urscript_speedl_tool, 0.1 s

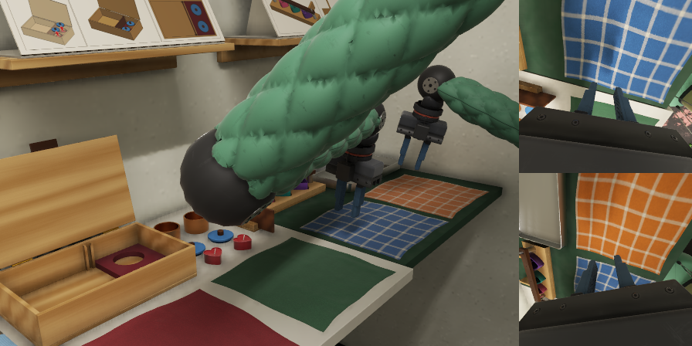R 377 366 1249, -20 97 14, 93 24 -28, 32. L 183 405 1035, -11 99 9, 74 14 -66, 31. Camera 475, -1 30 95, 100 2 0

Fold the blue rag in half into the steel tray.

speedl(in_tool([-0.133, -0.008, 0.054, -0.16, 0.01, 0.66]), a=5) # right
rq_move(182) # right
speedl(in_tool([-0.012, 0.042, 0.034, 0.00, 0.00, 0.00]), a=5) # left
rq_move(186) # left
